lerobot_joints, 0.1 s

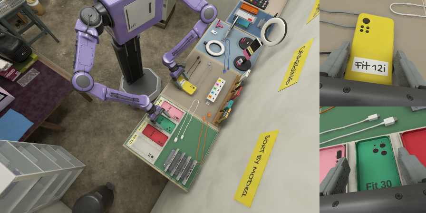R joints 68 52 72 94 -14 34 89, 613 -220 46, 79 21 -58, 25 -97 -1, 85. L joints 79 19 51 107 -15 98 101, 482 85 37, 77 14 -62, 18 -98 1, 77. Torso joints 830. Base. Camera 716 -419 978, -21 25 -95, 66 75 5
{"right_j1.pos": 67.9, "right_j2.pos": 51.8, "right_j3.pos": 71.7, "right_j4.pos": 94.0, "right_j5.pos": -14.0, "right_j6.pos": 33.6, "right_j7.pos": 89.2, "right_grip.pos": 90, "left_j1.pos": 79.4, "left_j2.pos": 19.1, "left_j3.pos": 50.6, "left_j4.pos": 107.2, "left_j5.pos": -14.6, "left_j6.pos": 98.3, "left_j7.pos": 100.8, "left_grip.pos": 82, "t1.pos": 829.8, "forward.pos": 0.0, "left.pos": 0.0, "turn_left.pos": 0.0}

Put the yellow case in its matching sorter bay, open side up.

{"right_j1.pos": 72.3, "right_j2.pos": 52.7, "right_j3.pos": 72.3, "right_j4.pos": 97.7, "right_j5.pos": -1.2, "right_j6.pos": 33.7, "right_j7.pos": 91.2, "right_grip.pos": 94, "left_j1.pos": 81.3, "left_j2.pos": 26.1, "left_j3.pos": 58.2, "left_j4.pos": 111.2, "left_j5.pos": -8.1, "left_j6.pos": 90.4, "left_j7.pos": 102.7, "left_grip.pos": 78, "t1.pos": 829.8, "forward.pos": 0.0, "left.pos": 0.0, "turn_left.pos": 0.0}
